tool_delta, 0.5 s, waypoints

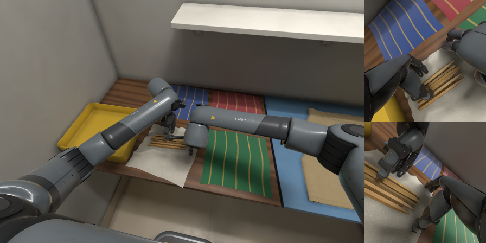R 48 611 397, 0 100 1, 19 -1 98, 96, tips 17 -13 121, 29 106 123, 6 106 125, -13 41 67. L -62 595 428, -8 82 -56, -17 -57 -81, 49, tips 17 -14 124, 26 -78 125, 6 -79 124, -13 -40 67. Base. Head 11 50. Camera 627, 0 77 64, 100 0 0

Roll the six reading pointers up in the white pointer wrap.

R499513503502500500500t500500501i500500500m500501500r500500500 L500489495500500500502t500501499i500497499m500498501r500500500 B500500500
